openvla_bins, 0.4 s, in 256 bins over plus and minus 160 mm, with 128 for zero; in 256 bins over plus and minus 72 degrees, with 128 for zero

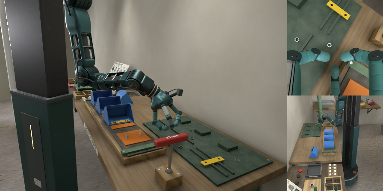R 112 132 726, 36 92 -17, -83 24 -50, 25, tips 0 -20 136, 18 10 137, -18 10 136. Base. Camera 1242, 4 -97 -26

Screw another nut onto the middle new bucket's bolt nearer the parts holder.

148 150 127 176 169 125 42 128 128 128 128 128 128 128 128 128 128 128 128
